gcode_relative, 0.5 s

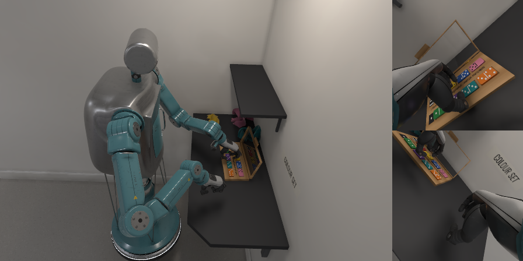R 402 -216 73, 0 0 -100, 97 25 0, 23, tips 16 21 106, 16 73 108, 6 44 74. L 506 31 45, 2 0 -100, -100 -8 -2, 18, tips 17 -23 107, 17 -70 108, 7 -44 74. Base. Camera 322 -902 961, 0 79 -61, 100 2 3

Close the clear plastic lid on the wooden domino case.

T1 G91 G1 X0.0 Y0.0 Z0.0 A0.0 B0.0 C0.0 S22.8
T2 G91 G1 X21.5 Y27.1 Z54.7 A1.1 B-11.9 C-0.7 S17.8
